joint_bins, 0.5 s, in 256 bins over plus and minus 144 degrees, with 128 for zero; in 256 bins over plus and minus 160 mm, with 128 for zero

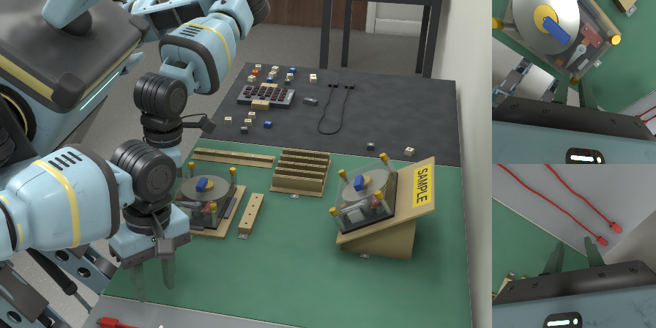R joints 147 72 -111 131 -84 87 98, 390 -317 72, 0 0 -100, -65 -76 0, 39. L joints 142 0 -101 114 -76 72 135, 324 -65 63, 0 0 -100, 44 -90 0, 19. Torso joints 320. Base. Camera 715 -1060 765, -20 83 -51, 97 23 0

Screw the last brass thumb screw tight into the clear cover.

128 128 128 128 128 128 128 89 127 128 129 128 127 129 116 1 128 128 128 128
